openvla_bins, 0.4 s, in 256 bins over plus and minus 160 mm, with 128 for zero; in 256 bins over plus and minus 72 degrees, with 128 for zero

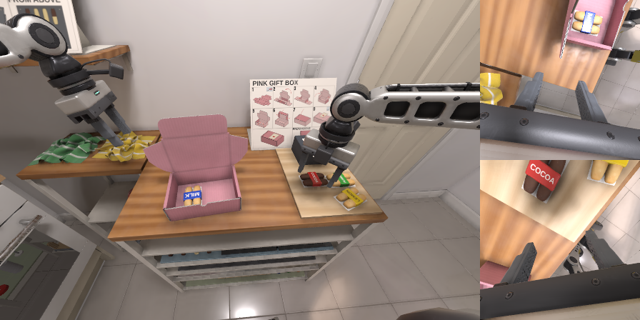R 215 42 455, -1 74 67, 76 44 -48, 75. L -314 -65 423, 21 71 68, 17 66 -74, 50. Base. Head -10 42. Camera 465, 0 -74 -67

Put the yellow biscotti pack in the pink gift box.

214 130 128 127 147 146 174 128 128 128 128 128 128 116 128 128 128 128 128
